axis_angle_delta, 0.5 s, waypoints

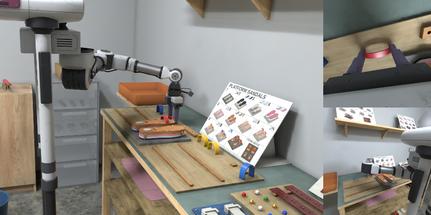R 743 170 32, 0 0 -100, 0 -100 0, 64. Base. Camera 50 -1341 508, 37 90 -25, 93 -37 6

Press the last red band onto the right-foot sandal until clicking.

position: -1.5 -3.5 5.2; gripper: 5.5
base: 0.0 0.0 0.0
